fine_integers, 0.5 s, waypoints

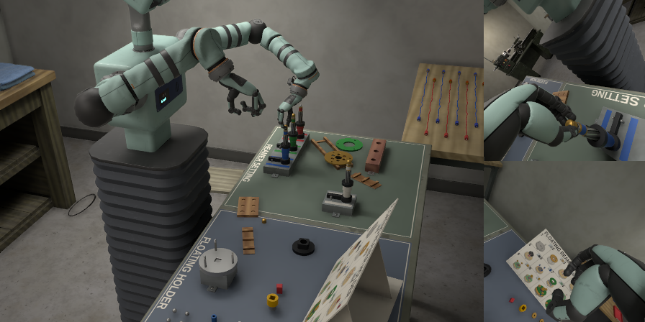R 457 -332 1392, 0 0 -100, 100 0 0, 14, tips 14 21 91, 14 58 92, 5 36 62. L 381 274 1082, 0 -1 -100, 44 90 -1, 6, tips 12 -29 104, 20 -47 106, 5 -49 105. Base. Camera 888 -1475 1952, -32 81 -49, 94 35 -3
45746,-33195,139207,22211,22197,26,1398,1425,2066,9085,1431,5813,9196,523,3636,6200,38131,27393,108177,7035,30591,-123,602,1214,-2924,10428,1972,-4691,10558,499,-4882,10497,0,0,0

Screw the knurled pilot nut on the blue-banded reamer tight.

45686,-33320,139196,22225,22215,53,1448,1429,1994,9062,1431,5819,9191,524,3637,6211,38103,27417,108192,1342,31419,-59,993,1268,-2646,10436,2042,-4919,10575,506,-5159,10534,-2,-6,1
